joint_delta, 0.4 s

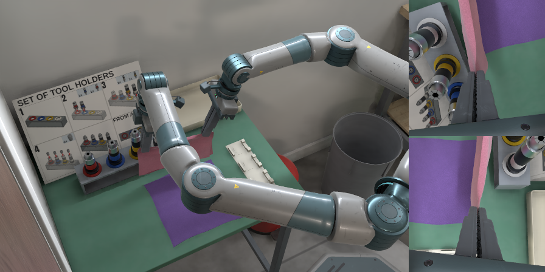R joints 99 -7 -92 65 -84 71 8, 666 243 173, 15 32 -94, 90 -44 0, 2. L joints 96 41 -87 66 -99 98 -91, 753 422 169, 7 15 -99, -90 43 0, 2. Torso joints 669. Base. Camera -51 960 1366, 46 -45 -77, -70 -72 1

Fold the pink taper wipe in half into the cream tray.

R516549494586483494536502 L505507509566502502562498 B500500500
